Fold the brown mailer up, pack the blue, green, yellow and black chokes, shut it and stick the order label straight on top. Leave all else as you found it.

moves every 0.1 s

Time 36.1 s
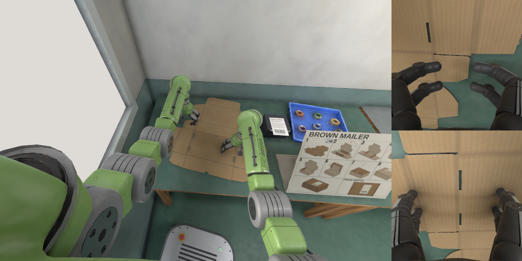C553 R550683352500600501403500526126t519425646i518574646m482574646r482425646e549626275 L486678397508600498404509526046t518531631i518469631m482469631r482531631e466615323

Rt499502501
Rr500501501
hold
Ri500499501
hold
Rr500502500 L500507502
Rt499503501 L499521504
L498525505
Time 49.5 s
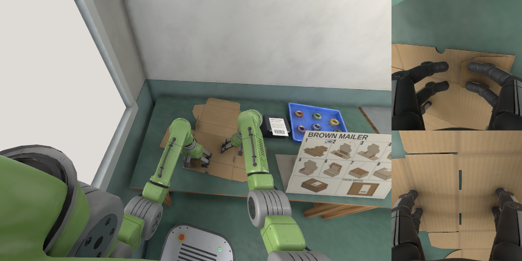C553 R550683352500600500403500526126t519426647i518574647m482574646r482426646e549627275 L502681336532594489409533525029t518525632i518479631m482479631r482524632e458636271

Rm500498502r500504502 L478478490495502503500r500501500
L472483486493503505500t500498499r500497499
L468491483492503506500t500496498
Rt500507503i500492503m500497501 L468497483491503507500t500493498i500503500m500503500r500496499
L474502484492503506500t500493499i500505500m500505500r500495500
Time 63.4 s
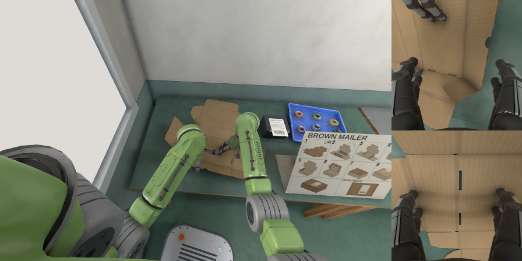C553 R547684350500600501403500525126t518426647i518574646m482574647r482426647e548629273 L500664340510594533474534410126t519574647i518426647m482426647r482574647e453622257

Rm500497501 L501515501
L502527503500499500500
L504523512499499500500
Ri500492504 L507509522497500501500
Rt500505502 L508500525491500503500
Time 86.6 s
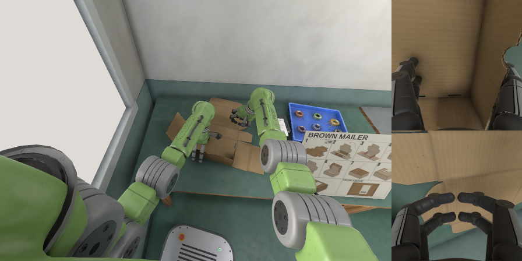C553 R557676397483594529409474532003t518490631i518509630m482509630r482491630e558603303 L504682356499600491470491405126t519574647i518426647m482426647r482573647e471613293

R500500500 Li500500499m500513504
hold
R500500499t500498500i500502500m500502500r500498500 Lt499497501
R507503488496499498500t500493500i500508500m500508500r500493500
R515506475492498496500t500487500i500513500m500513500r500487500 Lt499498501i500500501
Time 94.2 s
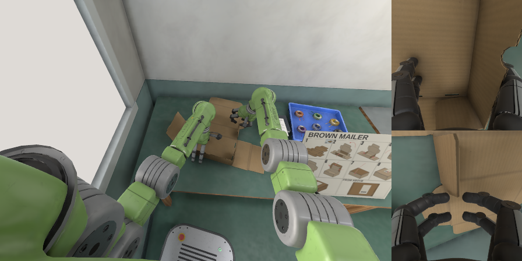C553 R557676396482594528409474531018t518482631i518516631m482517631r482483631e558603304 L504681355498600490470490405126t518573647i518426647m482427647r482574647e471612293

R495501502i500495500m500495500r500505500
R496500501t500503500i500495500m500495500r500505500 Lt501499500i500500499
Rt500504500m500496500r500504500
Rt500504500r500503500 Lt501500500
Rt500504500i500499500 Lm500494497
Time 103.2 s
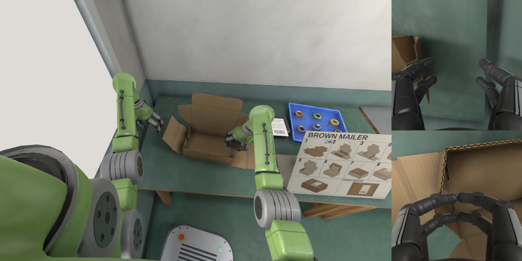C553 R544673355477597509408476531000t518494627i518509630m482509630r482492627e552622274 L443658369517598496404518523074t519545647i518455646m482455647r482545647e446611298

L502532496499498499500
L514519497499500494500
L524503495498500490500t500497498i500503498m500503498r500497498
L528496493497500489500t500495500i500508500m500507500r500492500
L529494493498500491500t500486499i500520498m500520498r500480498
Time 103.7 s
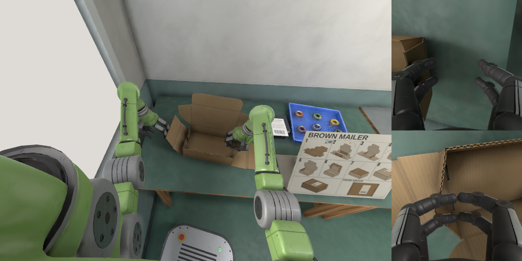C553 R544673355478597509408476531000t518494627i518509630m482509630r482492627e552622273 L453663366530595493407531521065t519541646i518460646m482459646r482540646e447614295

L531493493499500494500t500500499i500499499m500499499r500501499
L532493493t500502497i500495498m500496498r500504498
L532493493t500501499i500498499m500499499r500501499
L531494493t500490499i500514497m500514497r500486497
L530496493t500502499i500497499m500497499r500503499
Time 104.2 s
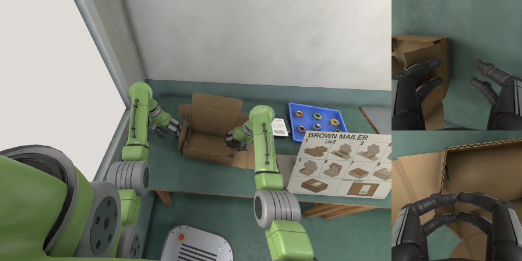C553 R544673355478597509408476531000t518494627i518509630m482509630r482492627e552622273 L470660362533594493408534521049t519534644i518469643m482469644r482531643e452613291

L528499494t500504497i500494498m500494498r500506498
L527502494t500502500i500498500m500497500r500502500
L526506494t500490499i500513497m500513497r500487497
R498514496 L523511495t500485497i500519495m500519495r500480495
L520516495t500484495i500520493m500520493r500479493
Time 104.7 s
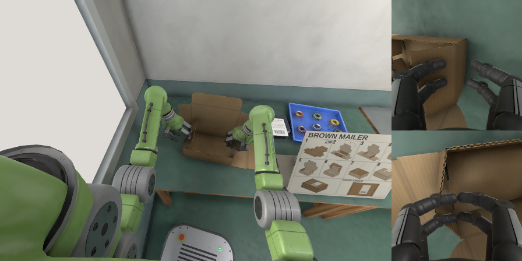C553 R544673355478597509408476531000t518494627i518509630m482509630r482493627e552622274 L483663360533594493408534521032t519527641i518479639m482479639r482523640e456614289

L516520496t500481491i500523489m500523489r500475488
L513523497t500512500i500489495m500489495r500509494
L510525497t500511497i500479495m500478495r500517495
L508527497t500514495i500468499m500468499r500527501
L506530497t500504494i500474499m500474499r500527505
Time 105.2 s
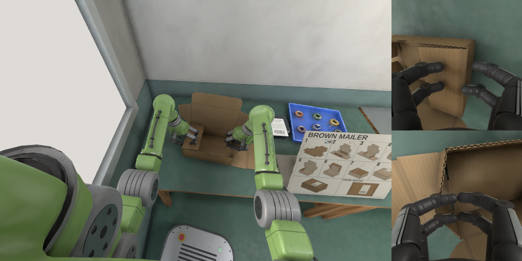C553 R544673356477597509408476530000t518494627i518509631m482509630r482493627e552622274 L488671360533594495408534521046t519531634i518468629m482467630r482516620e457619288

L505533497498501501500t500504498i500494501m500494500r500517509
L503536497498501505500t500498498i500505502m500506501r500514513
R499515498 L502536496498500508500t500496498i500511502m500512501r500513516
L502534496499500512500i500506501m500505501
L503530496499501513500t500497499m500502500r500513517
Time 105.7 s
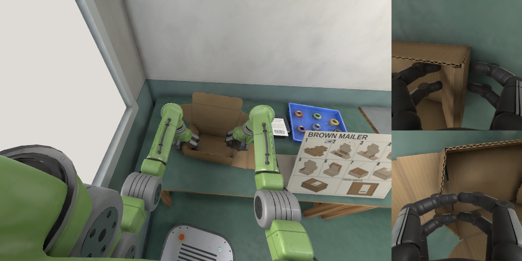C553 R544673355478597509408476531000t518494627i518509631m482509630r482492627e552622274 L488683358521598496405521522044t518529631i518469630m482469631r482527629e459623286

L500508503502500512500t500495500
L497503501502500510500
L497502500502500507500t500496500
L497502501501500505500e502503500
L496501501
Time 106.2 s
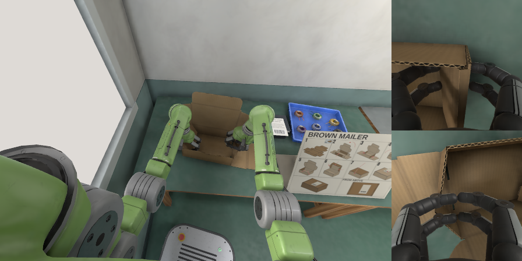C553 R544672355478597510408476531000t518494627i518509631m482509630r482492627e552621274 L487683359507600499403507522040t518524631i518468630m482468630r482529631e461623286

L496501501t500495500
L497500501499500498500t500499500i500502500m500502500r500498499
L497500501499500496500t500499498i500510497m500510497r500490497
L497500501498500493500t500494495i500521492m500521492r500480491
L497500501498500490500t500492495i500521491m500521491r500481491
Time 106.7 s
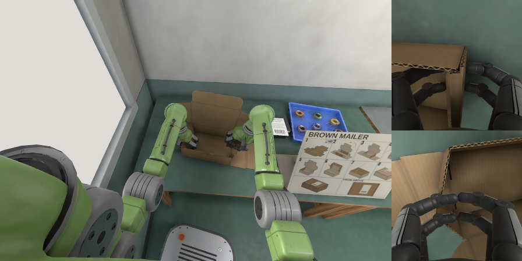C553 R544672355477597509408476531000t518495627i518509631m482509630r482491627e552621273 L485683359514599497404515522023t518519628i518479627m482480627r482518626e460623286

L498499501497500486500t500487493i500523488m500523488r500479488
L500498501497500484500t500489495i500516492m500515492r500481490
L503498500498500489500t500486495i500515494m500514494r500479490
Ri500499499m500499499r500500502 Lm500515494r500480491
L504499500i500516492r500480490
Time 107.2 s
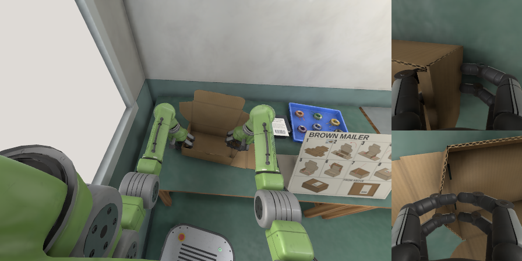C553 R544672355478597509408476531000t518494627i518509630m482509630r482490628e553621273 L485683359530595493407531521008t519512626i518488626m482488626r482512626e457623287

Lt500488493i500516490m500516490r500479488
Rt500498503m500499500 Lr500479487
Rr500500502
hold
Rt500497503
Rm500501500r500499502 L505500500500501501500
L504503500501501507500
R498510497i500501500 L503505500503500513500
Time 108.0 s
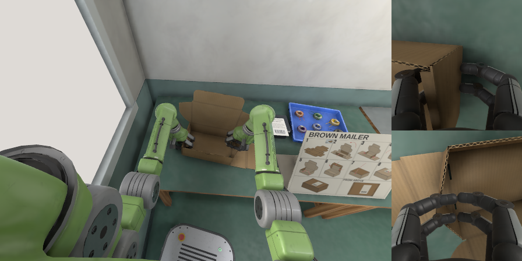C553 R544672355478597509408476531000t518494627i518509630m482508630r482491628e552621273 L484683359525597494406526522007t519511627i518488626m482489626r482512626e458623287

R498499497 L503504500504500514500
R494490500t500495505i500502502m500502502r500497504 L503503500503501513500
R483486507501499500500t500484512i500516512m500516512r500483513 L502502500503501512500i500515491m500515491r500480485
R474487513502497498500t500459518i500543518m500543518r500458518 L500500499503500510500
R468491516502497497500t500450514i500554513m500554514r500447514 L499499498502500506500i500514492r500479483
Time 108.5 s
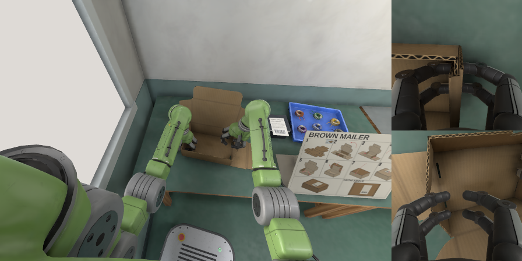C554 R537668357478597509407476529033t518475641i518525642m482524642r482474642e549619275 L483685359502600500403502523005t519511627i518489625m482489625r482511627e461624284

R467494518502497497500t500458506i500541505m500541505r500458505 Lt499489491m500514492
R467496519503497496500t500476499i500524498m500524498r500472497 Li500514493
R468497518503497496500m500510498r500490498
R469499516503497497500i500504499r500497499 L501500499
R471504514502498498500r500501501 Lt502488492
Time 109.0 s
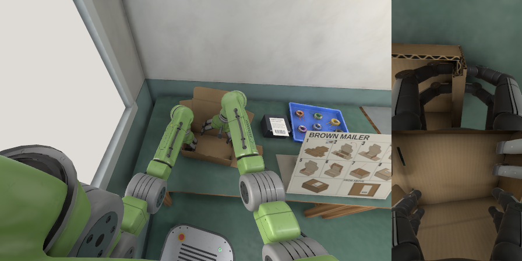C554 R521666367484598511404482523120t518432647i518568646m482568647r482430646e541614284 L484685358500600500403500523006t517511627i518489625m482489625r482511627e462624284

R476513509
R481519505501499499500
R485523503
R487522502501500500500 Lr500480482
R487517502
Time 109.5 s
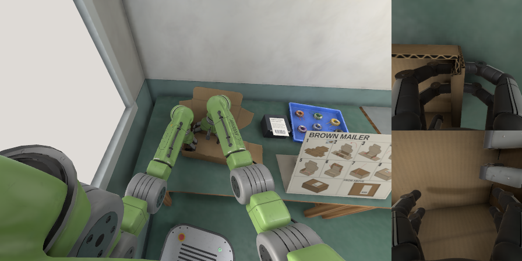C554 R510676370486598511404484521121t518431646i518568646m482569647r482431647e536614288 L484685358500600500403500523006t520510627i518489626m482489625r482511627e462624284

R489512501t500497500i500504500m500503500r500497500
R496512499t500495500i500506500m500505500r500495500
R501512498
Rt500496500i500506499m500505499
Rt499495499i500507498m500506499
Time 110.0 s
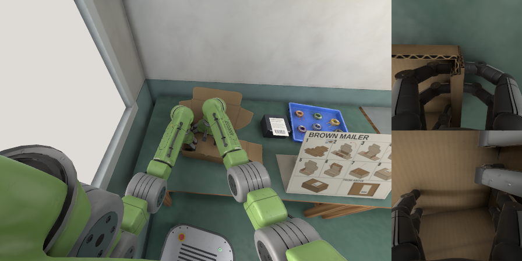C553 R508679372487598512404485522123t519430647i518569648m482570648r482426647e534614290 L484686359500600500403500522006t520510627i518489626m482489626r482511627e462624285

R502511498t499493499i500507498 Lt498489491m500515492r500479481
Ri500508497m500507498
Rt499491498i500509497m500508497 L500498500t499492494i500510495m500510495r500485488
Rt499492497i500510496 L499496499500500500500t502497499i500503499m500503499r500496498
R501511497t499492496i500510496m500509496 L499489499t503500500i500499500m500499500r500501500
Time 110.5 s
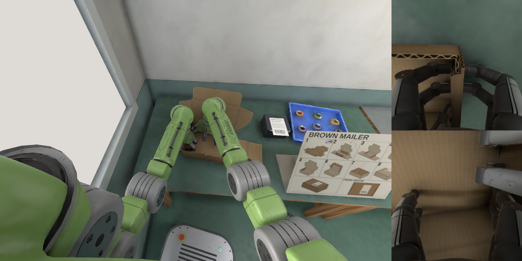C553 R508679372488599511404485522126t519428648i518570648m482571648r482426647e534613290 L484685359500600500402500522005t518510628i518489626m482489626r482510627e462624285

Ri500511495 L499473499500500498500t502502500r500502500
Ri500511495m500509496 L499459500500500496500t500503499i500499499m500498499
Ri500511495m500509496 L499456499499500496500m500499499
Ri500512495m500509496 L502463497499500496500t499498503i500496504m500496504r500499503
Ri500512494m500509495 L512477491499500496500t499497503i500496504m500496504
